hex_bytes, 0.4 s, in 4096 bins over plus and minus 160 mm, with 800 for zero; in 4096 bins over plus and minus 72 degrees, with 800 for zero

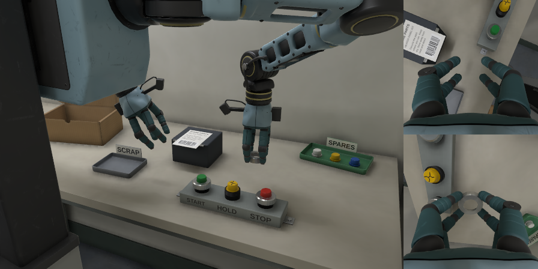R 125 391 792, 0 100 -1, 27 1 96, 26, tips 19 -21 130, 19 21 131, -19 20 130, -19 -21 131. L -119 356 836, 48 88 -3, -7 0 -100, 35, tips 19 26 131, 19 -26 131, -19 -26 131, -19 25 131. Base. Camera 1277, -1 39 92, 100 2 0

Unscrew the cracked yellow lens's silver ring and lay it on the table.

7CD8DEADE8077FDB9AE7580080080080D7FE7FF80D7FE7FF800800800800800800800800800AF3800800800800800800800800800800800800800800800
